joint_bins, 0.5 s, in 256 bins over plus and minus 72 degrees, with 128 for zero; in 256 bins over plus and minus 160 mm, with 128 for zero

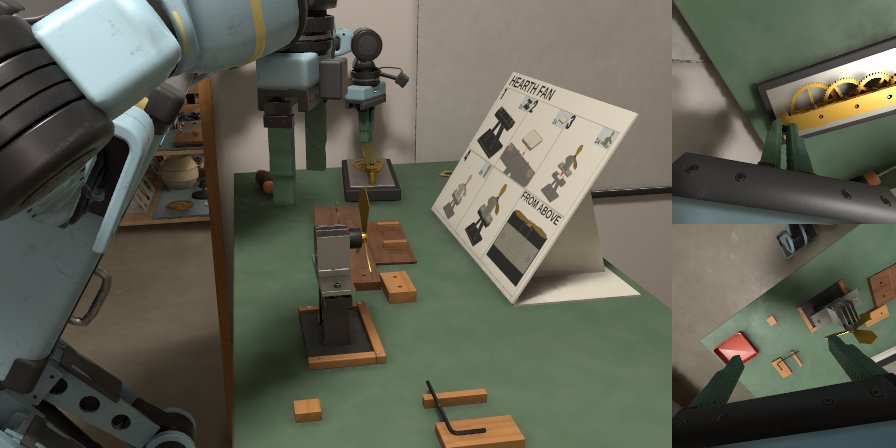R joints 5 109 62 123 -56 106 -108, 345 -342 255, 0 0 -100, 34 94 0, 110. L joints 147 60 -121 68 105 -85 146, 565 534 89, 1 0 -100, -62 -79 0, 8. Torso joints 335. Base. Camera 295 -996 440, 12 93 -34, 99 -13 -2

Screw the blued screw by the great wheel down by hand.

128 128 128 128 128 128 128 255 124 129 135 128 124 125 28 0 129 128 128 128
